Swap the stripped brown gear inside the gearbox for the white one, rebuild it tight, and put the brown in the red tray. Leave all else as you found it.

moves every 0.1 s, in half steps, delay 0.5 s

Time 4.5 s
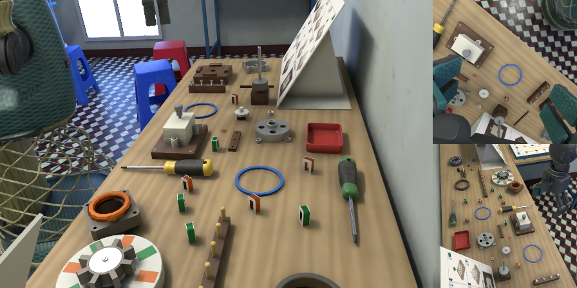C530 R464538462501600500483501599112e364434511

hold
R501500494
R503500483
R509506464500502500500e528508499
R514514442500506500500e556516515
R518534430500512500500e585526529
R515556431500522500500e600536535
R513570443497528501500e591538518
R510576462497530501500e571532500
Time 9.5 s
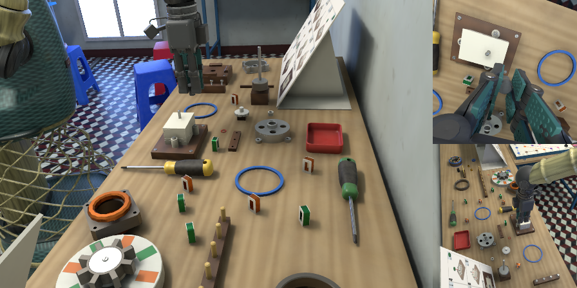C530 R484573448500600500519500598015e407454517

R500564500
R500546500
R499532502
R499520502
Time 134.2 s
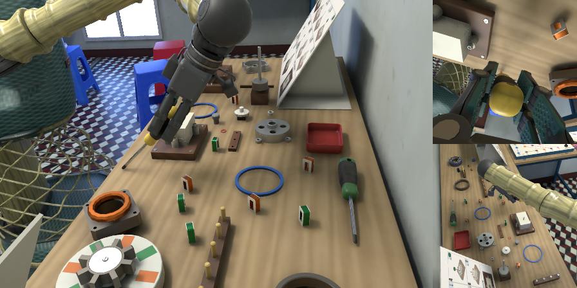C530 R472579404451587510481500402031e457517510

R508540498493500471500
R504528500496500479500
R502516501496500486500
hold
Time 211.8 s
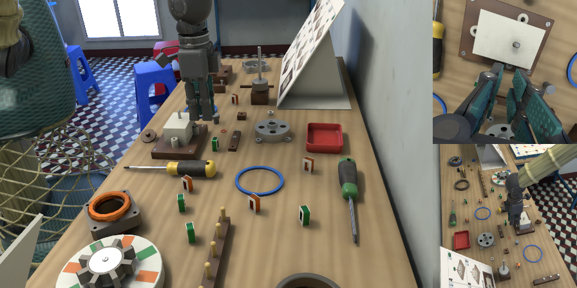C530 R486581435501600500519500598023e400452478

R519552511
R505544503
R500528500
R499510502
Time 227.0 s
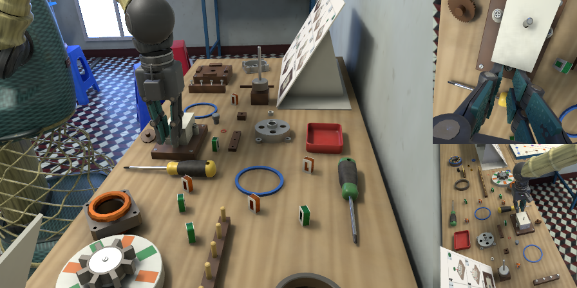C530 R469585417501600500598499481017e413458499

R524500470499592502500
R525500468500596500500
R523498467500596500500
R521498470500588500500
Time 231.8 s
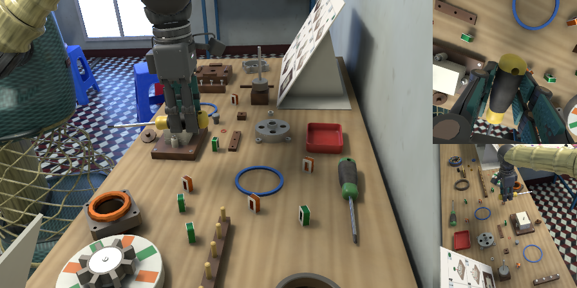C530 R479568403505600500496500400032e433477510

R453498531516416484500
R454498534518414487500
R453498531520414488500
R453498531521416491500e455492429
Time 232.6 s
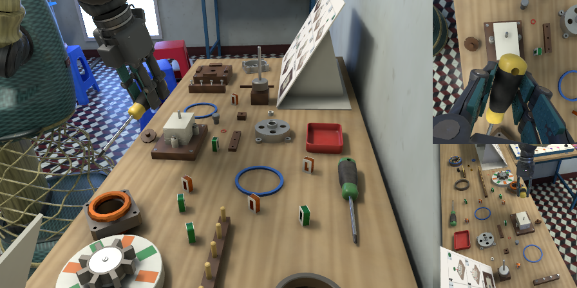C530 R460563416514594532592500461032e395448483

R451498530521416512500e510510483
R450498529520416513500e506508490
R450498527516416516500e505504503
R453498527514420517500e507498516
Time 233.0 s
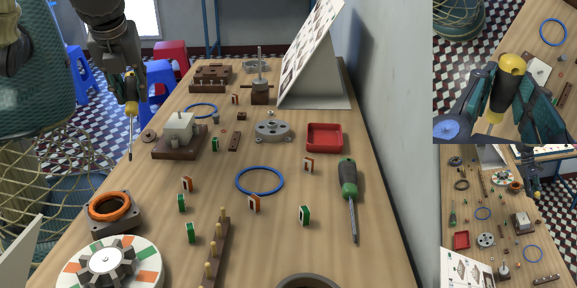C530 R449563422489587548597499523032e394450476

R459498525509428517500e507496524
R467500518506442515500
R474506513504454514500
R483520509501470510500
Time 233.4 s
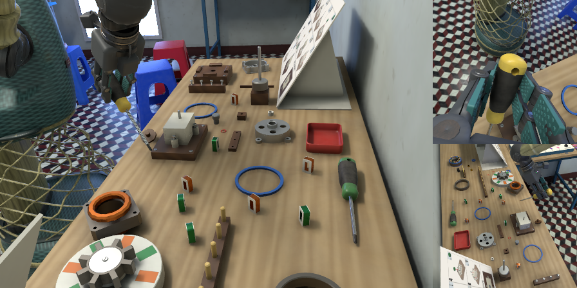C530 R439563428453578541565499576032e395451474

R493534505500484504500
R502536501
R510528499
R515516497
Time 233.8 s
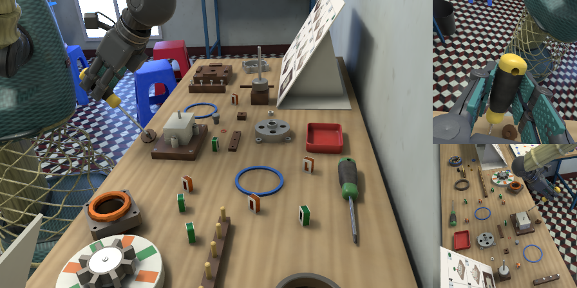C530 R431564432431570519526499597032e396450478

R517504498
R514494499498500495500
R514490499498500487500
R520484497495500476500
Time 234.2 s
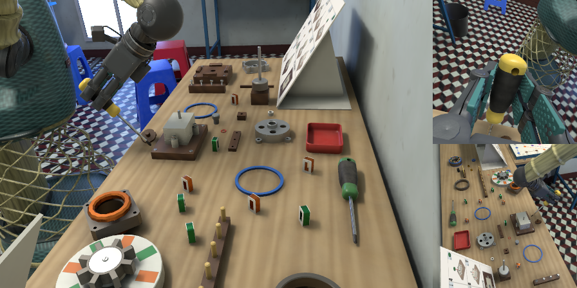C530 R431571432429569514519500598032e400453478

R528478495494500469500
R531476494493500467500
R531478494493500467500e458472522
R532480495493500467504e471476544
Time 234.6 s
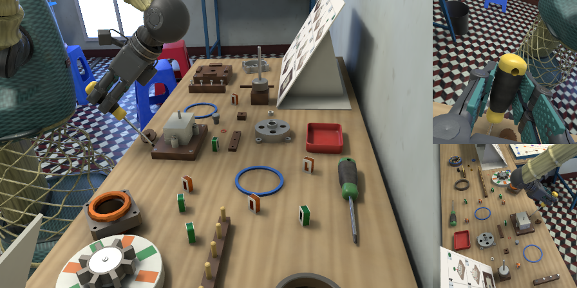C530 R434571432431571513519500598033e400453478

R534482496492500466500e479478550
R535484494493500464500e480482548
R533486493493500464500e480484544
R535488494493500467500e482486540
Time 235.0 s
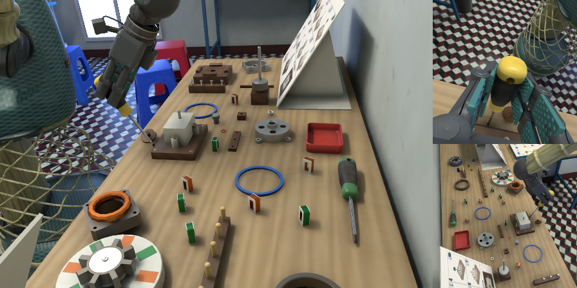C530 R441566431449585510519499598032e391447480

R535488494492500466500e484488537
R533494493493500467500e486490533
R529496493493500471500e491494529
R521496496496500479500e495496522
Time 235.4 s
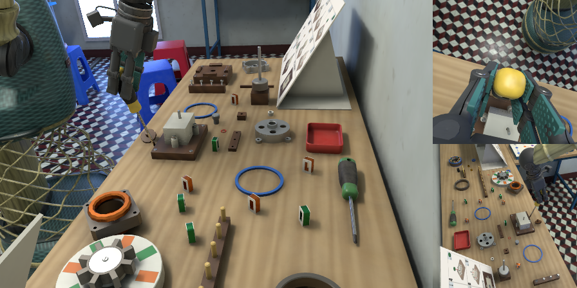C530 R448563429471596506519499598031e387443490

R513498498496500486500e497498517
R502498501498500492500e497498510
R495500502500500496490
hold
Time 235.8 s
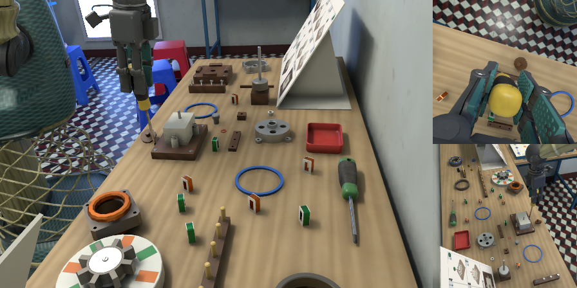C530 R455562428494600502519500598031e385442497

R497498501500500500500
hold
hold
hold
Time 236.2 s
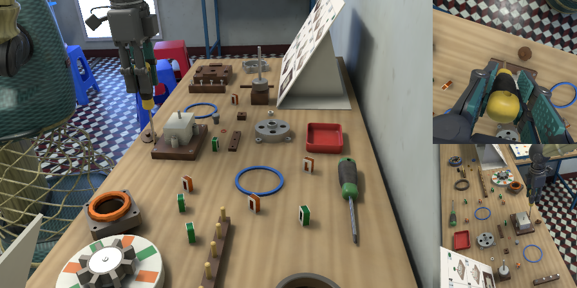C530 R456562428501600500519500598031e384441499

R500488500e504502514
R501472503e507502529
R501448503e505500541
R500432500499498502500e504500550
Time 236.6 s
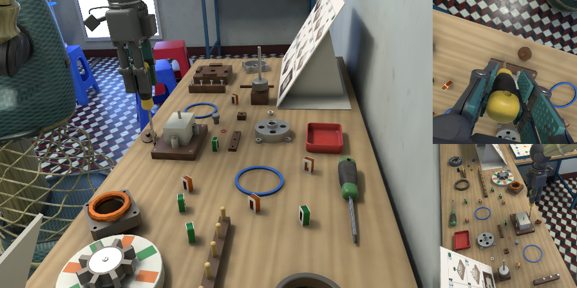C530 R456562428501600500519500598031e384441499

R502436501499492502500e508504548
R504452500500484500500e513506539
R510472499500466500500e508504514
R515490497500446500500e495498484
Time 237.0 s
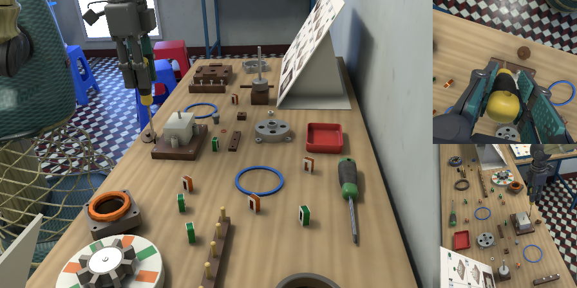C530 R456556428501600500519500598031e384441504

R520498497500430500500e496498477
R522500498500420500500e492496468
R523500499501416498500e496498470
R523500496501414498500e501500478
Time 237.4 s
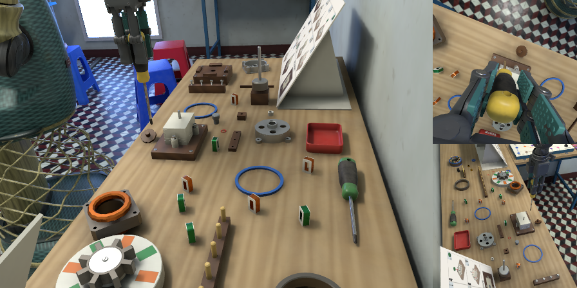C530 R457545428500600500505500600031e386442512

R524500497501414498500e498500471
R524498497499416497500e487496458
R520498497499420497500e492498466
R519500499500426500500e491500463
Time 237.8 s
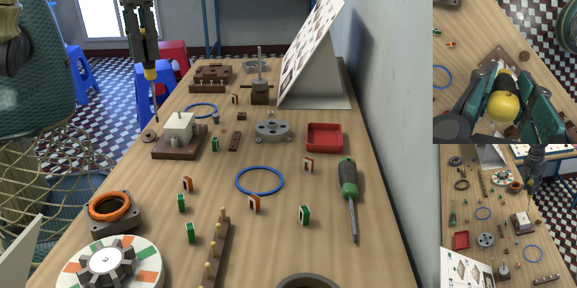C530 R462545427500600500450500587031e385441506

R519500499500438500500e492500466
R514498499501450498500e503502486
R507498499501466498500e506502497
R505500503500480500500
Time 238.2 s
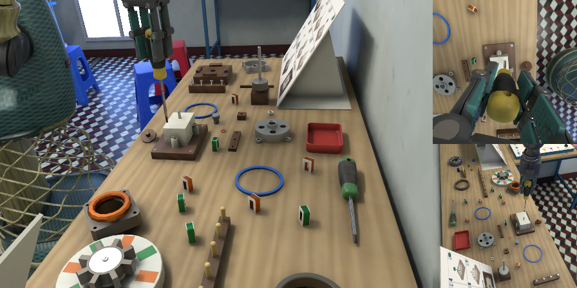C530 R467545426501600500409501541031e384441499

hold
R500498500500498500500
hold
hold
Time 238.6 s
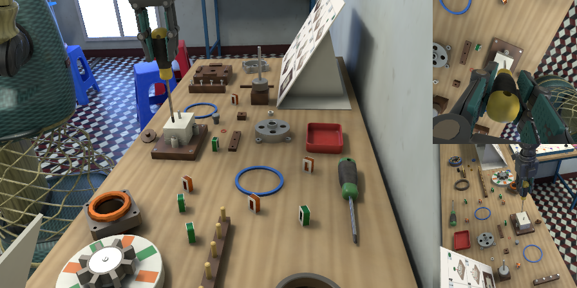C530 R470545426501600500400501504031e384441495

R494498506500502500500
R489498517500506500500
R481496531501510498500e496496544
R474494543503514499500e502498567
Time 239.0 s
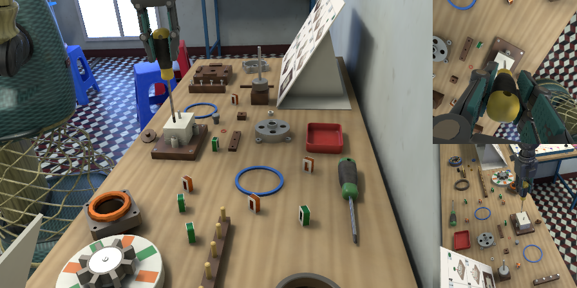C530 R471545426501600500400501500031e384441494

R476496544502514501500e501498564
R480502537502514501500e506502558
R486516522503510499500e520508550
R493526512502506501500e523510529
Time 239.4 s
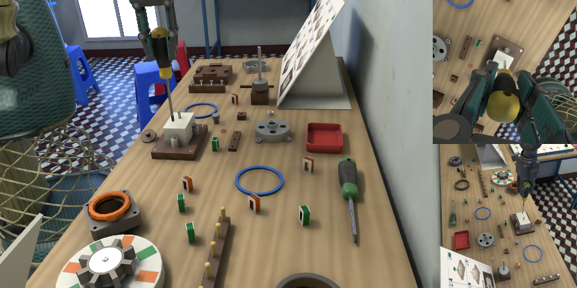C530 R468545429502600501400502504031e382440499

R497526505e516508509
R498516499500502500500
R498506499
hold
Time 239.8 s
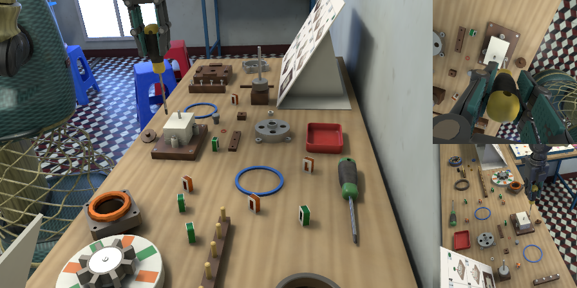C530 R464546437502600502401502513031e384441512

hold
R502500501
R503500499
R503508499500506500500
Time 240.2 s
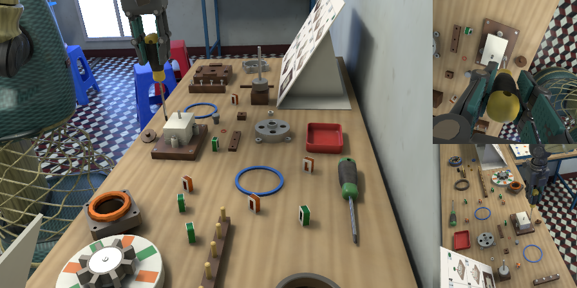C530 R463551437502600502401501515031e386442512

R500516500500518500500
R496512503500556500500e535518544
R495508504498594499500e553532577
R497508505499612502500e565546589
R499508506499616502500e568554588
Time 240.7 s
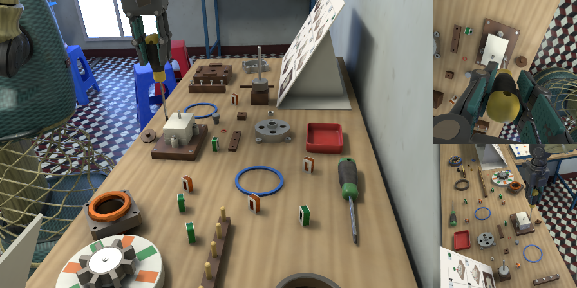C530 R464551437502600502401501516031e387442512

R499508506499616502500e568560583
R499508506499616502500e568564579
R499508506499616502500e568570572
R501508507500616504500e566572566
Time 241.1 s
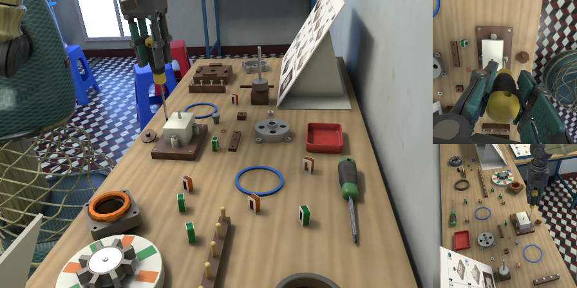C530 R463552437503600502421501561031e396448525

R503504506501616503500e562574557
R503504506501616503500
R503504506501616503500e557574541
R504504505502614501500
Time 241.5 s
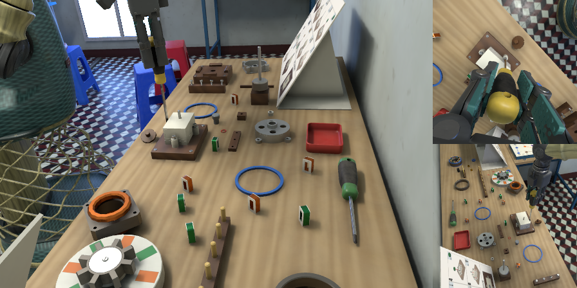C530 R463552438505600500494500600031e409460541

R507504504502612501500e550570525
R507504504502612501500e548570520
R508504502500610500500e544566515
R507504499501610498500e541560509
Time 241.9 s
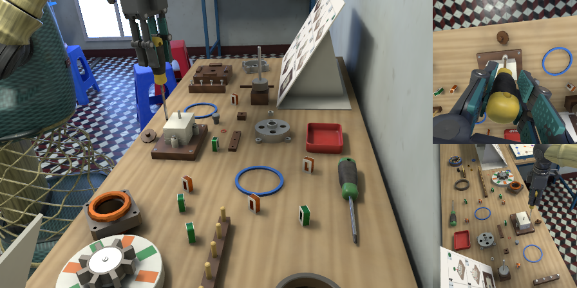C530 R463553439503600498572500570031e421475552

R505504498501610498500
R505504496499610497500e536556502
R504504497498610499500
R505504496500610500500e533556498
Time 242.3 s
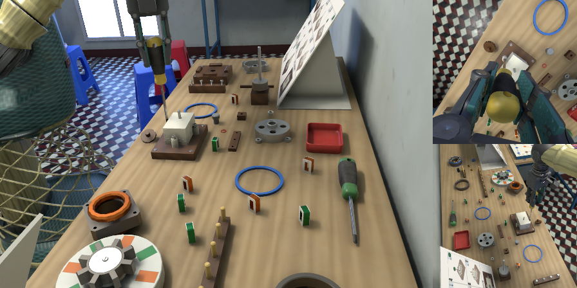C530 R464553440500600498600500494031e431489556

R503504495500610500500
R500504496500610500500e529554493
R499504497500586500500
R498504499500542500500
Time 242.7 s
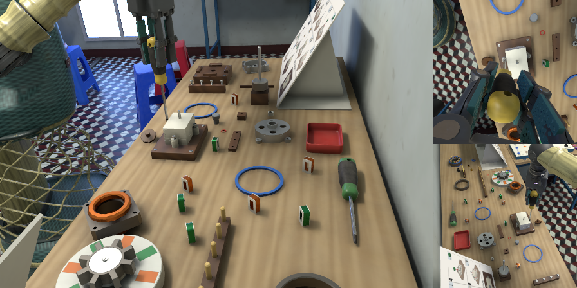C530 R465553439499600500564500423031e438500556

R500504500500512500500
hold
R500504500
R500498500502496501500
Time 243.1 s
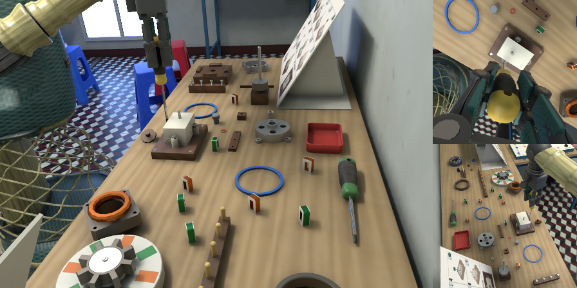C530 R466553438499600501490501401031e444510555

R500490500500490500500
R499484502500466500500e491480500
R497488505500428500500e482466504
R497496505500400500500e476456507
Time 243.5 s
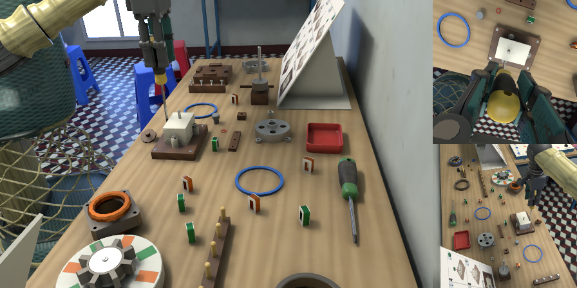C530 R466553438499600500479500402031e444511555

R496498507500392500500
R496498507500392500500e467448507
R494498506500390500500e468452505
R495498504500390500500e465448501
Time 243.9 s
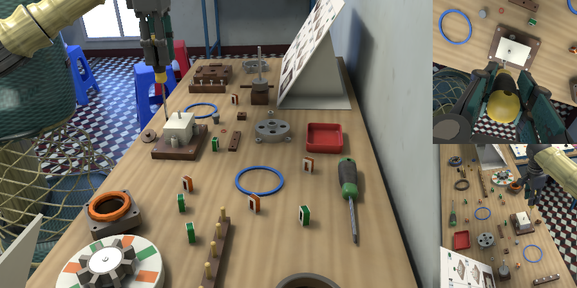C530 R466551438498600500498500400031e442507555

R495498502498390499500
R495498502498394499500e462444495
R495498502500402500500e475464495
R495498502500408500500e493490501
